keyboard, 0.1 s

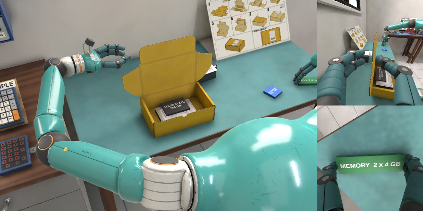R 638 940 1126, 0 100 0, -100 0 1, 126, tips 0 -79 143, 12 79 143, -12 79 143. L -148 663 962, 86 14 48, 48 3 -87, 24, tips 0 21 145, 12 -20 146, -12 -20 146. Base. Camera 952, -3 69 73, 100 4 0

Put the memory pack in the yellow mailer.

R> a1 r15
